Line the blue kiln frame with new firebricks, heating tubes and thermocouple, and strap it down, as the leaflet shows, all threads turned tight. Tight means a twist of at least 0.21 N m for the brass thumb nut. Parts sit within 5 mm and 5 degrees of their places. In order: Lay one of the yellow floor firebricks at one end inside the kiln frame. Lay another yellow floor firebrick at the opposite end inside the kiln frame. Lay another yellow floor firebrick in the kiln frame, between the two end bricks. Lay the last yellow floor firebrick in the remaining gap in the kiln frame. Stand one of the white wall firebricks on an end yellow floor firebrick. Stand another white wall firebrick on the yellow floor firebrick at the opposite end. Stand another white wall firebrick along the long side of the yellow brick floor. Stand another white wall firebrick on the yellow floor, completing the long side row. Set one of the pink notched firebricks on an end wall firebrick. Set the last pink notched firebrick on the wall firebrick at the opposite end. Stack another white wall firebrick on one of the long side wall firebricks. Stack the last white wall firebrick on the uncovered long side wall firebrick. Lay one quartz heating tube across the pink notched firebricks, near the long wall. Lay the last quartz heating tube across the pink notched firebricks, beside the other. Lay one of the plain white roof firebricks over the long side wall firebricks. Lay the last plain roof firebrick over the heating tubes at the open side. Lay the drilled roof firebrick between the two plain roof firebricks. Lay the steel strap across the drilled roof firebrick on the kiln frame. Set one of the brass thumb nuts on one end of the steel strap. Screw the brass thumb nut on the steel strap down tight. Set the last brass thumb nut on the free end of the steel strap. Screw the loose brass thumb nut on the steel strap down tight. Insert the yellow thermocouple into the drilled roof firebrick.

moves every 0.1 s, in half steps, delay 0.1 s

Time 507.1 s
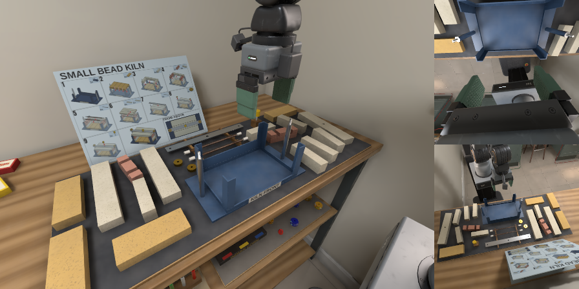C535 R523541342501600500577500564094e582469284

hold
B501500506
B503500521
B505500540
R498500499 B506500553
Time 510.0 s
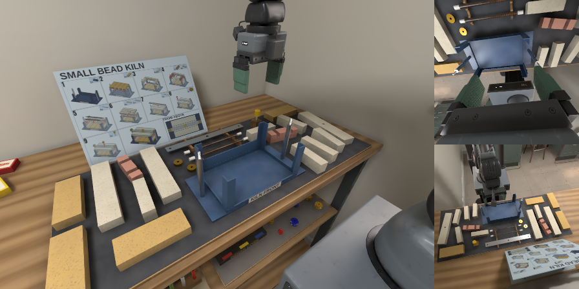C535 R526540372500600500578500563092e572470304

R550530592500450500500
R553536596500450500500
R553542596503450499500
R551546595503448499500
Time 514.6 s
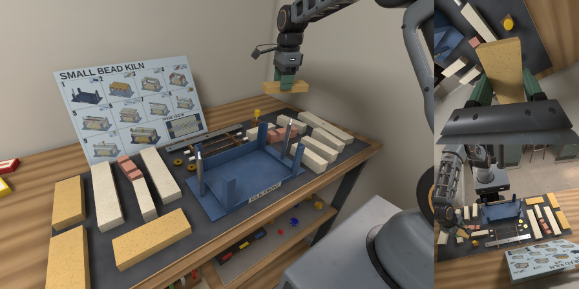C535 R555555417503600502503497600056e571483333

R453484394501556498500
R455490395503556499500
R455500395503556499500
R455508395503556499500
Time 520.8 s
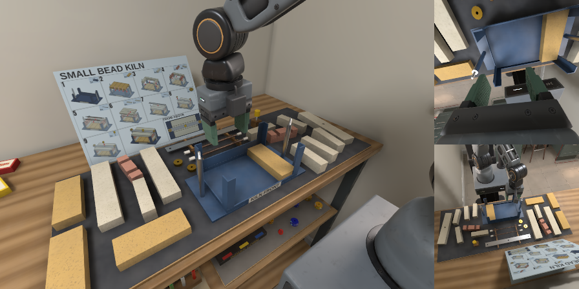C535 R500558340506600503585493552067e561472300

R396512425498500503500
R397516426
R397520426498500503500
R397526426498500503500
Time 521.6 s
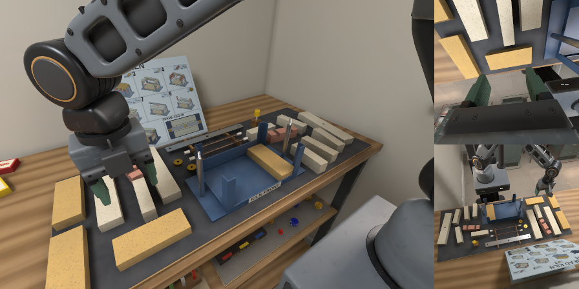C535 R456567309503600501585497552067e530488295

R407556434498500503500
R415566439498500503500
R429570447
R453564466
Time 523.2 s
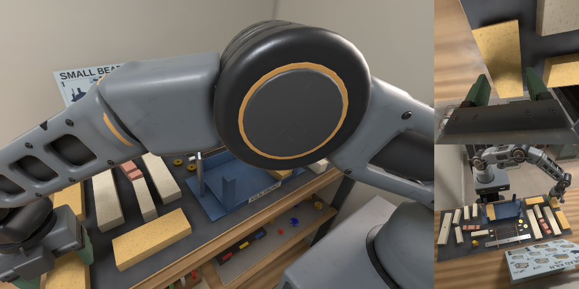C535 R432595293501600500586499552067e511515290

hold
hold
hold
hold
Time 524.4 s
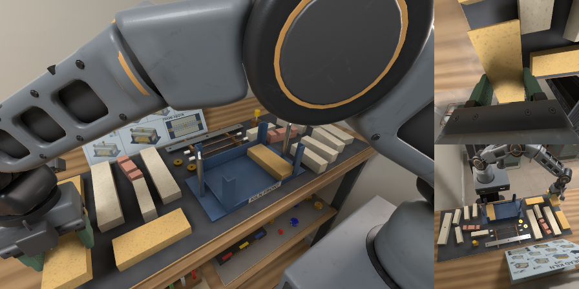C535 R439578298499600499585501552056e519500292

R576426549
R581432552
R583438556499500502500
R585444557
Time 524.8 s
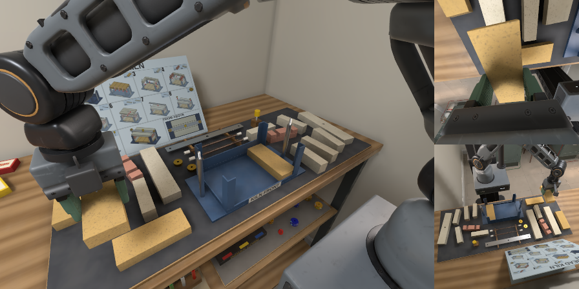C535 R456563309497600498586503552056e536484296

R588450559499500502500
R588456559
R592462561499500502500
R594468562
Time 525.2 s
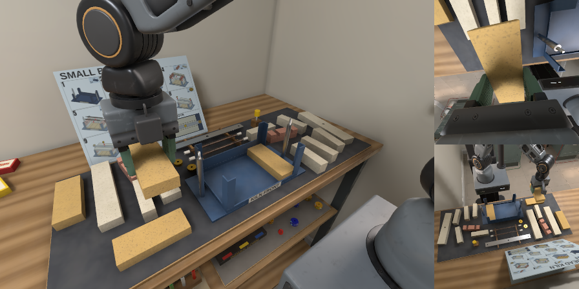C535 R476554321496600497585505552056e553474297

R595478563499500502500
R595490563
R594510562499500502500
R590530560
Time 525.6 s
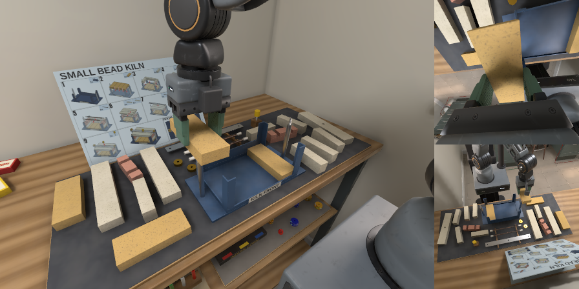C535 R496552334494600496585507552056e567470297

R575558551499500502500
R557582541
R534596525
R516598512
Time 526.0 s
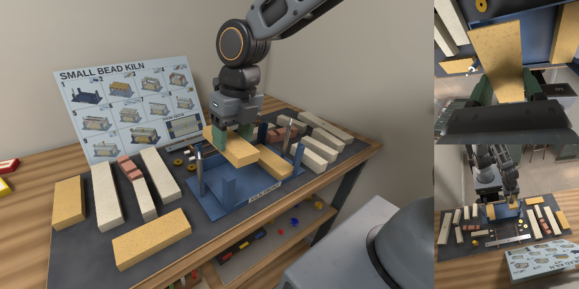C535 R509568343493600495585509552056e567470301

R505576503
R502550501
R500522500
hold
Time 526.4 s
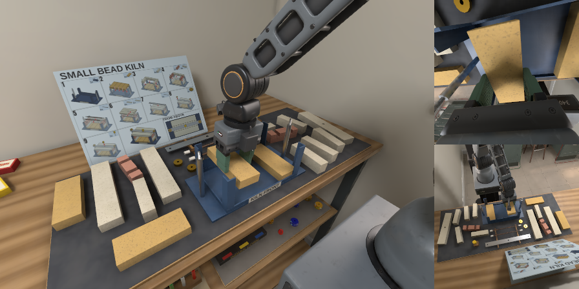C535 R510580343493600496585508552056e561473306

hold
hold
R498512499
R494526499497500501500
R491534499
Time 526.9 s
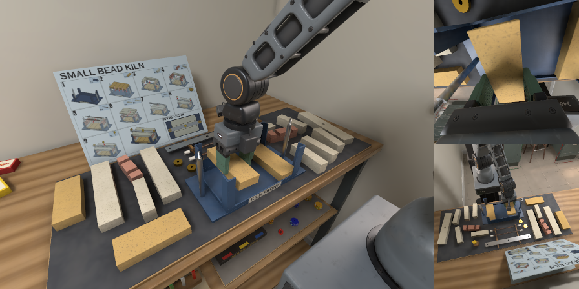C535 R510582343493600495585509552056e559474307

R492536502
R495532501
R497526501
R498522499
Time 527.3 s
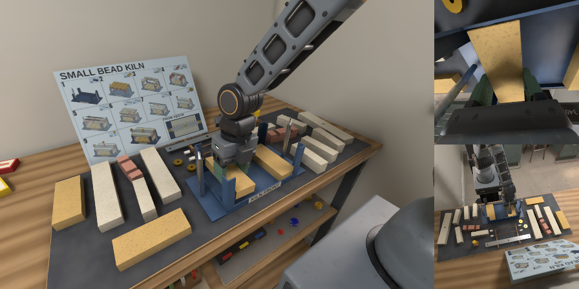C535 R508589343493600494585509552056e555476311

R497518498
R491512492
R484506488
R481502489
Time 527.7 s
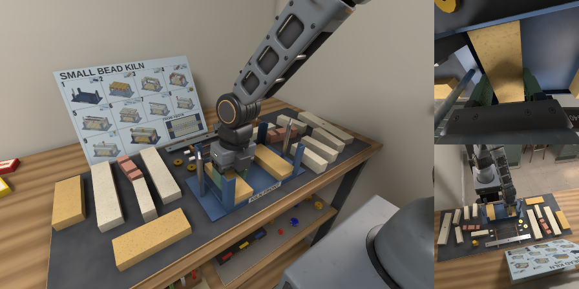C535 R506593342493600494585509552056e552478311

R483500490
R488500493
R495502497
hold
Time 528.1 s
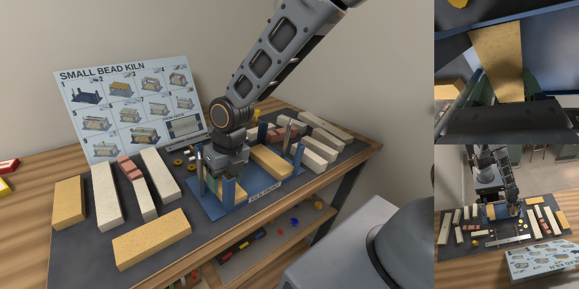C535 R503593340493600495585509552056e550478311

hold
R500500500
hold
hold
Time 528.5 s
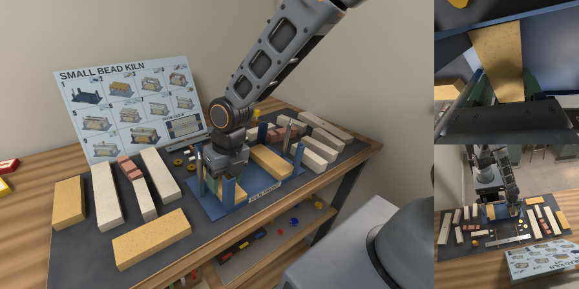C535 R503593340493600495585509552056e550478311

R500500500500500500500
R500500500500500500511
hold
hold
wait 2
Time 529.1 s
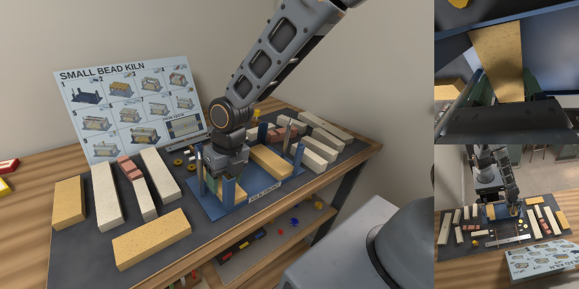C535 R503593340493600495585509552065e550478311

hold
R500492500
R498474499
R498448499
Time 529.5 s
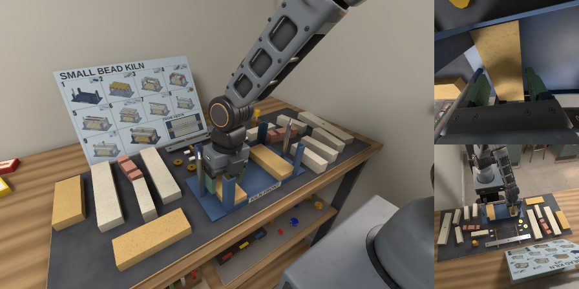C535 R503591340493600495585509552067e552477310

R500416500
R500396500
R500390500
R498402499500498500500
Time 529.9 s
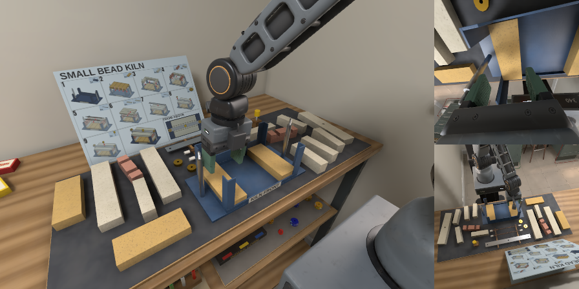C535 R503570340492600495585509552067e563472302

R491424499500492500500
R478452499504478500500
R455474494510458503500
R438490491514440504500
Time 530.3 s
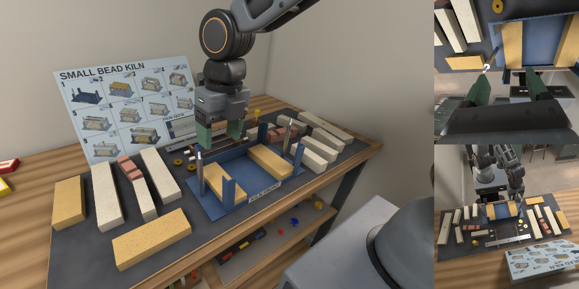C535 R498558340492600497575508566067e565471299

R429500491519432504500
R424504490519428504500
R425508489520428502500
R425512489521428500500
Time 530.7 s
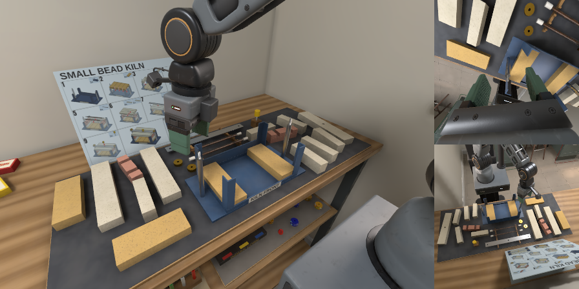C535 R482559338489599506530497595067e556473301

R425512489521428500500
R424514490522428499500
R424516490523428497500
R425518489522428494500
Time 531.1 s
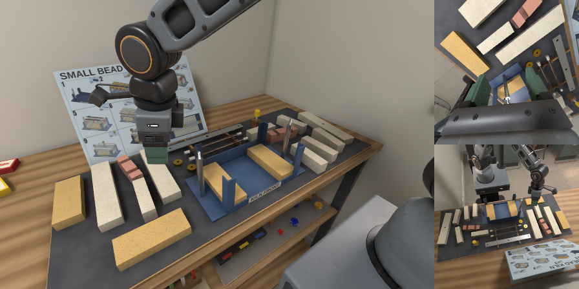C535 R465562336485598515476482595067e545478301

R425518489523430493500
R425518489526430492500
R424520490527430490500
R426522492526430487500
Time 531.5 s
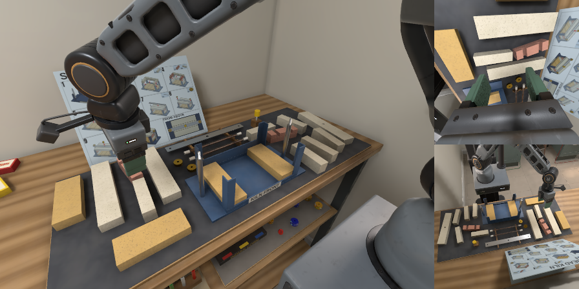C535 R449566333482595524430470565067e533486301

R427524490525432485500
R427524490527432486500
R427526490527434486500
R427528490527434481500
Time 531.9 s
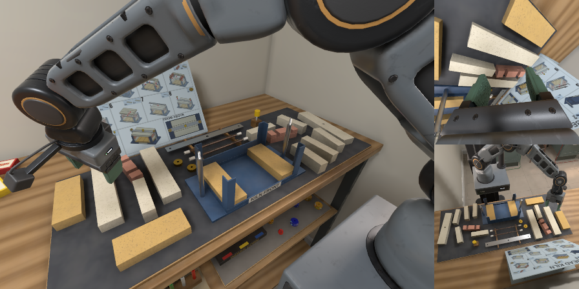C535 R432571331479592532405473515067e522498299

R426530492528434479500
R427534490528436479500
R431538492528440479500
R442540492525448482500
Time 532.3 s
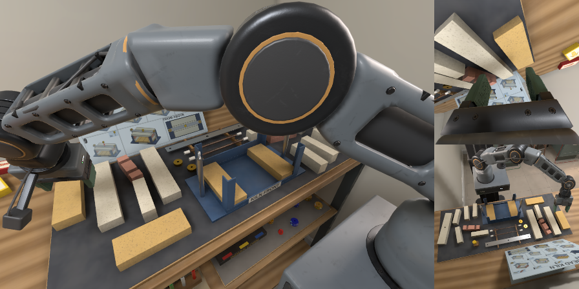C535 R417579329476588540407491465067e510516297

R461538496516466489500
R479528500507482495500
R491514499504492498500
hold
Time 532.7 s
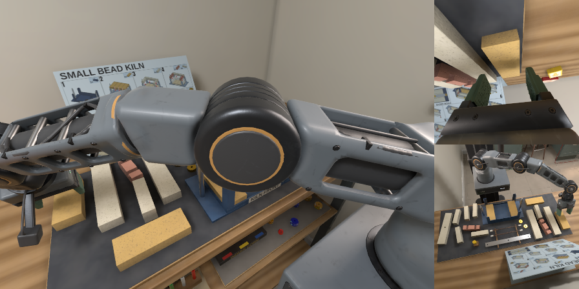C535 R411585328475587543414501448067e507528296

hold
hold
hold
R500512500
R500526500
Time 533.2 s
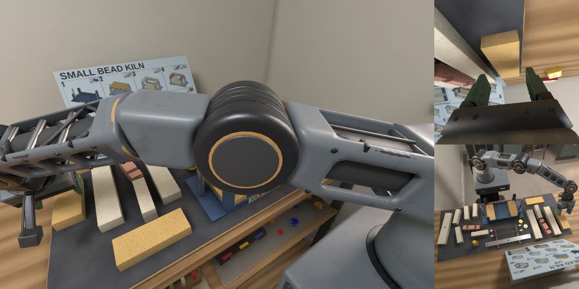C535 R411585328474587543414500448067e506529296

R500534500
R500532500
R500524500
R500512500500500500475
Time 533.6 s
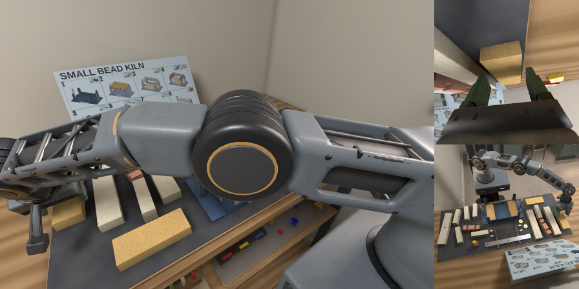C535 R411592328475587543414501448067e506532296

hold
R500502500
hold
hold
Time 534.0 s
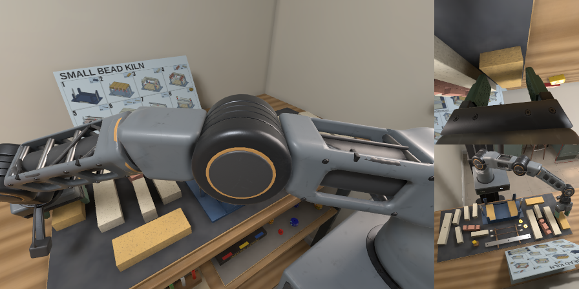C535 R411593328475587543414501448061e506532296

hold
R502496501
R502478501
R502454501497502501500
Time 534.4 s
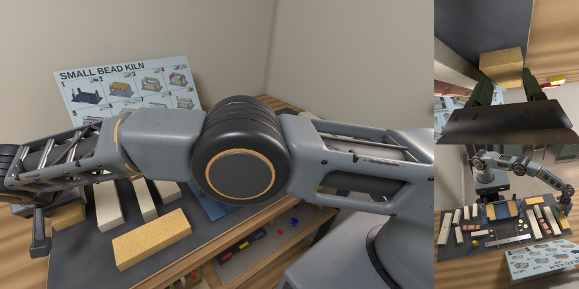C535 R411593328475587543414501448056e506531296

R510426503495508501500
R523406509491518504500
R545406515484532507500
R563420519476546509500
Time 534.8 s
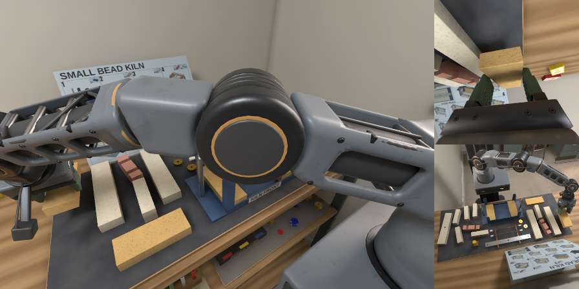C535 R414576329477588540410496457056e510517298

R575436523472556509500
R578446525473560507500
R580456526474562505500
R583462525475564504500
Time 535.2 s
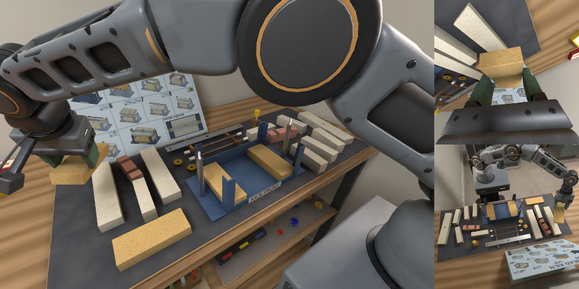C535 R430562334485594530401485500056e521500302

R583468525476566502500
R583472525475568499500
R583476525478568499500
R584480526480568495500
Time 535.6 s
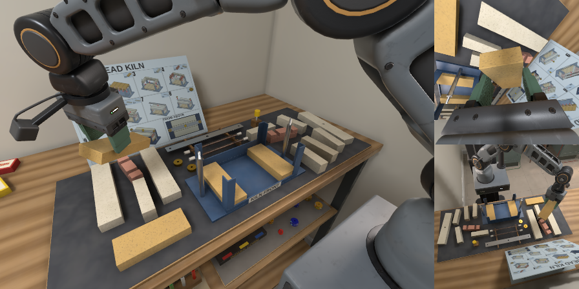C535 R448556339495598517414488549056e531490305

R584482526482570492500
R583484525483570490500
R584488526486570487500
R584490526488570486500
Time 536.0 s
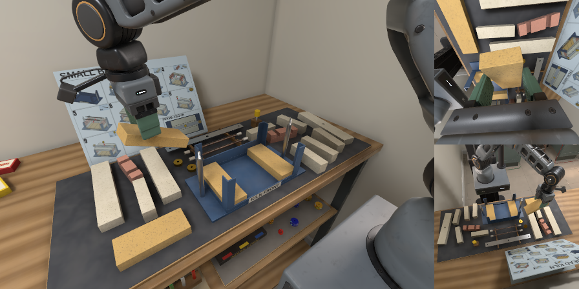C535 R466552345506600503450500587056e539484308

R584492526489570484500
R583496525491568481500
R584498526494568478500
R584502526495568476500
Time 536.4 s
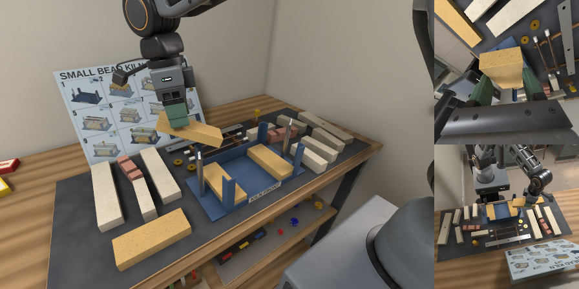C535 R485551350517598490501510599056e546481311

R583506525496566475500
R582512527498566471500
R582518527499564469500
R583524525500562468500
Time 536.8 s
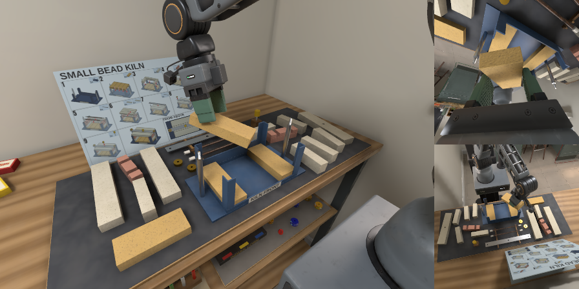C535 R503552355527593477551507586056e551480315

R579538523503560467500
R572554524505554468500
R553576517504538477500
R532588509504522486500
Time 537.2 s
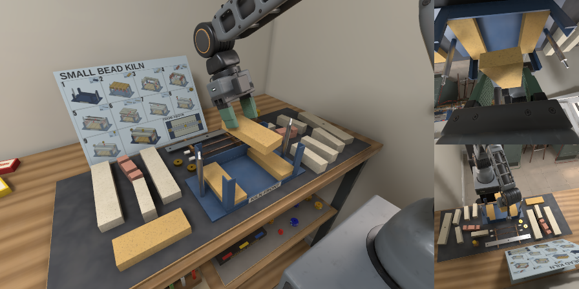C535 R519562360535587465582490557056e552482322

R512574503501510494500
R503550502
R500524500500500500500
hold
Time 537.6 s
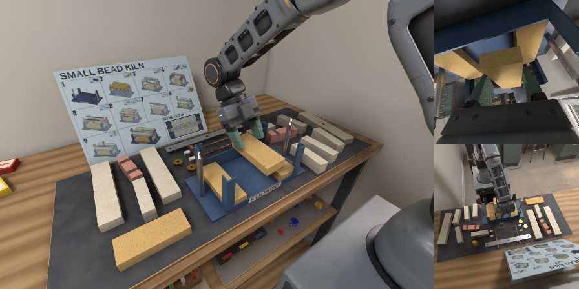C535 R522577361537586463585486551056e549486326

hold
hold
R501510503
R501522503
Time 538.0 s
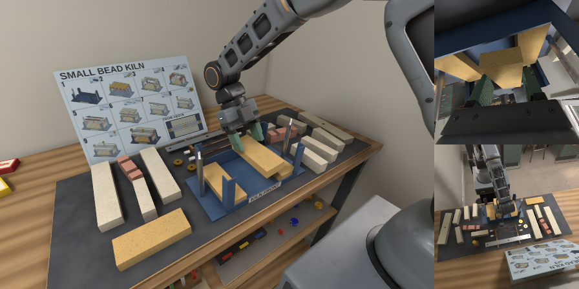C535 R522577361537586464585486551056e549487326

R500532504
R499534506
R500532504
R501526503
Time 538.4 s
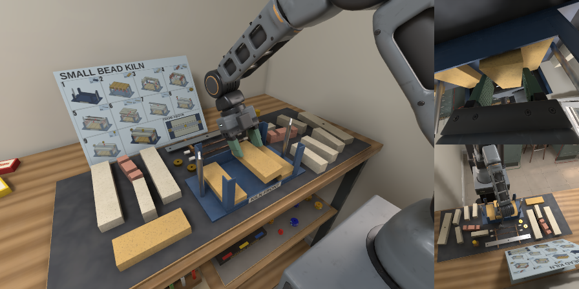C535 R522584362537586463585486551056e547490329

R503522502
R505518503
R505514503
R503508502
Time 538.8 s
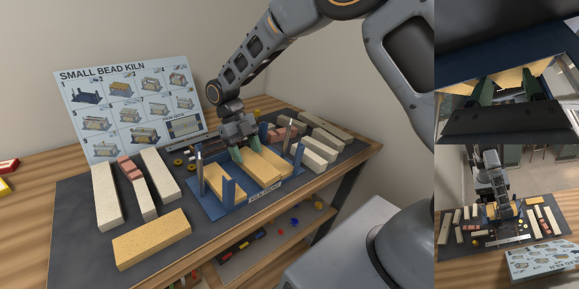C535 R523589363537586463585486551056e546492331

R502504501
R502500501
hold
hold
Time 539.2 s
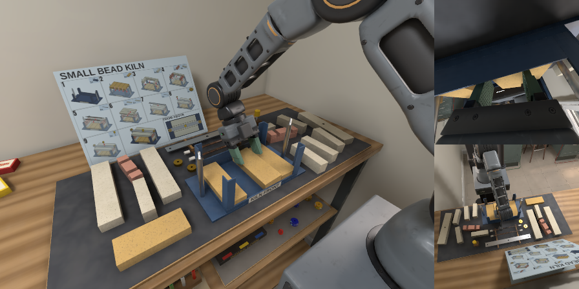C535 R523590363536586463585486551056e546492331

R500500500500500500511
hold
hold
hold
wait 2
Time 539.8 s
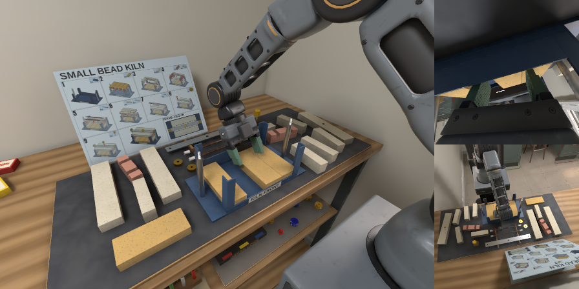C535 R523590363536586463585486551067e546492331

R500488500
R500470500
R498442496501502498497
R492416490504506498500
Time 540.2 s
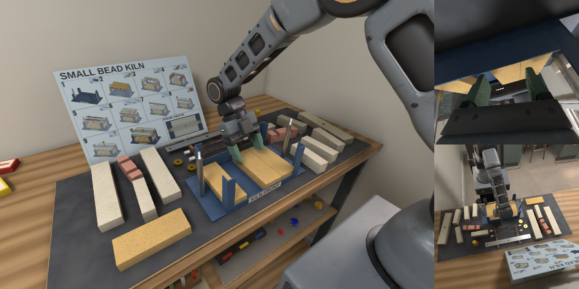C535 R523583362537586463585485551067e548489329

R479404481510514499500
R465404465515524497500
R449420452521534496500
R439440441525542496500
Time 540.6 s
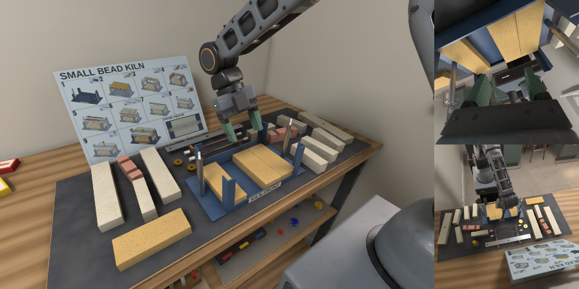C535 R515563356532589468592479533064e552480318

R433460433529548498500
R429476431529552498500
R428490430528554500500
R425502430526556504500
